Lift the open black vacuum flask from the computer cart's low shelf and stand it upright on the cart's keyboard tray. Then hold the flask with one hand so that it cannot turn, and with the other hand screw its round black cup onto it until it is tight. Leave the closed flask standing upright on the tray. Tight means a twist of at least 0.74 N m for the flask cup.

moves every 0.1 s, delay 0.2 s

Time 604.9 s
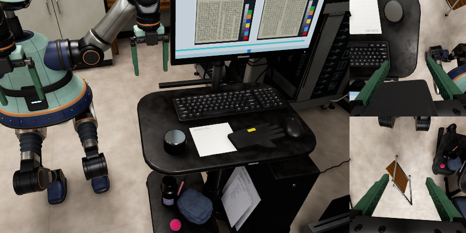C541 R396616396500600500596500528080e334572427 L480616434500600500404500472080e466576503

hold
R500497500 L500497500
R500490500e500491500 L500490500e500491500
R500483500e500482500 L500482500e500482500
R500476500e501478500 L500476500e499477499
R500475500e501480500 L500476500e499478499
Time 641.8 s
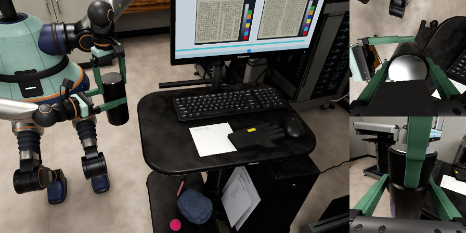C541 R450638435575514564565500424080e336609396 L448630432500600500573500568075e469563501

R471494475
R469494474e473488492 L501498499500499500500
R471495476e475489494 L504497497500497500500
R479496482e482494496 L511497494500492500500e503503496
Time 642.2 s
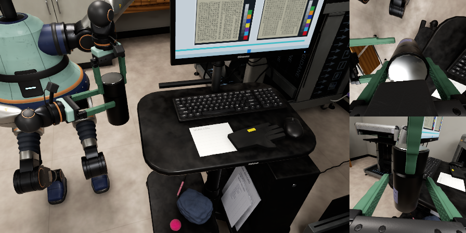C541 R439636426575514564565500424080e325606392 L448630432500600500573500568075e469563501

R486498488e488497498 L519498490500486500500e507507493
R494499494e494498499 L529500484500479500500e505505489
R498499498e499499500 L536500480500474500500
L541501477500471500500
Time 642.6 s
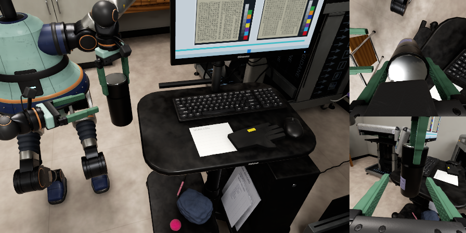C541 R431635419575514564565500424080e319604391 L455629429500600500562500579075e471565498

L542502477500470499500e504506480
L543503476500469499500e505507477
L542504477500470499500e505509476
L536505480500475499500e505510479
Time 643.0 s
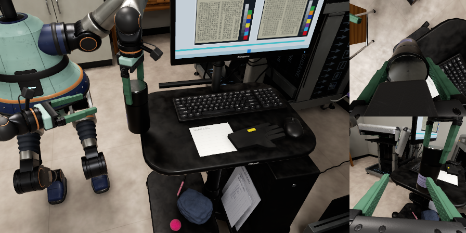C541 R431634418575514564565500424080e319604391 L472631419500600500522500598075e472567490

L528508484499480499500
L518511490499486499500
L510512495500492499500
L504510498
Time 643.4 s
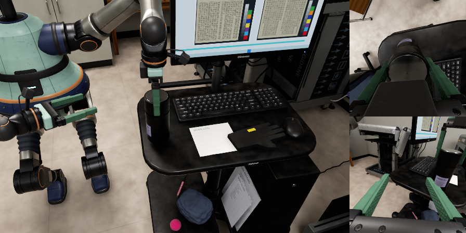C541 R431634418575514564565500424080e319604391 L487634411500600500487500599075e474570482

L501508499
L499505500
L499503500
hold
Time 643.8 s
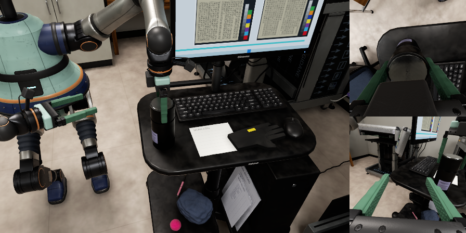C541 R431634419575514564565500424080e319604391 L488639410501600500482500598075e474571481

L499503500500500501500
hold
L499503500
hold
L500501500500500500500
L500500501500500500510
R500500500
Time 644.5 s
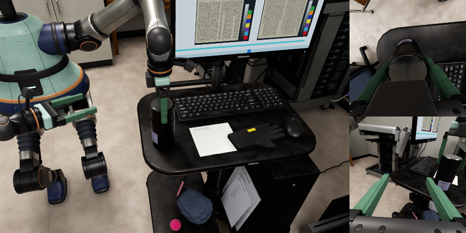C541 R431634419575514564565500424080e319604391 L488639410501600500482500598075e475571481

hold
hold
L500499500
L500496500
L500492499
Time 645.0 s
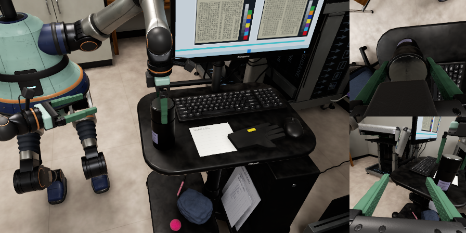C541 R431634419575514564565500424080e319604391 L488639411501600500482500598080e475571481

L500487499
L499481500
L494475498e497496499
L489471496e495495497
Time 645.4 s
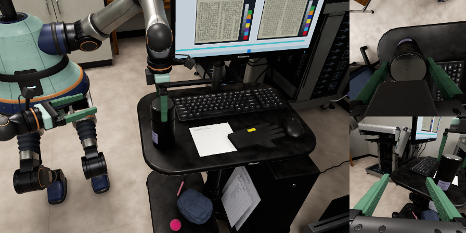C541 R431634419575514564565500424080e319604391 L488634410501600500482500598080e474570481

L485471495e494494496
L482473495e495496495
L485480495e496497495
L489488497
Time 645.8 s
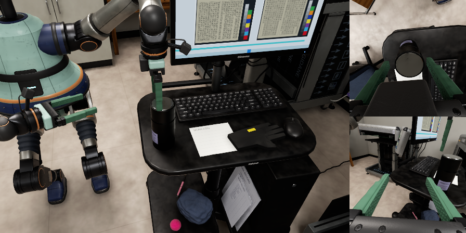C541 R431634419575514564565500424080e319604391 L483622409501600500482500598080e472568480

L494494498
hold
hold
hold
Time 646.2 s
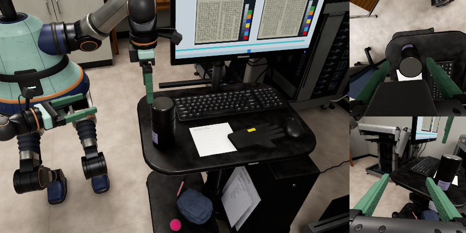C541 R431634419575514564565500424080e319604391 L479617408501600500482500598080e470567479

hold
hold
hold
hold
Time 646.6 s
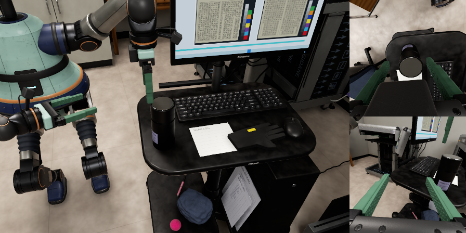C541 R431634419575514564565500424080e319604391 L479617408500600500482500598080e470567479

hold
hold
hold
hold
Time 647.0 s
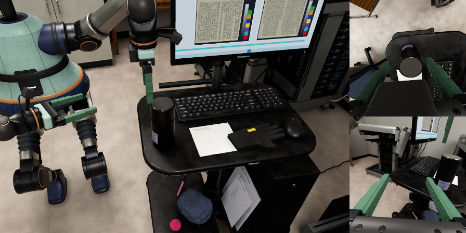C541 R431634419575514564565500424080e319604391 L479617408500600500482500598080e470567479

done
